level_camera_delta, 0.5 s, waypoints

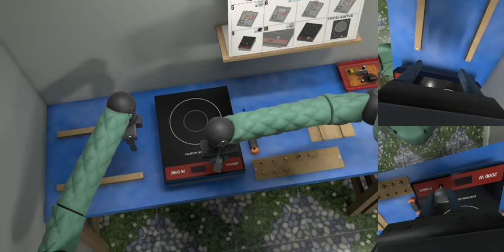R 39 1275 534, 0 100 0, -99 0 -14, 31. L -255 1263 624, 0 100 0, -14 0 99, 90. Base. Camera 1415, -4 89 46, 100 5 0

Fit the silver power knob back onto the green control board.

R501534499500500500469 L500500500 B500500500
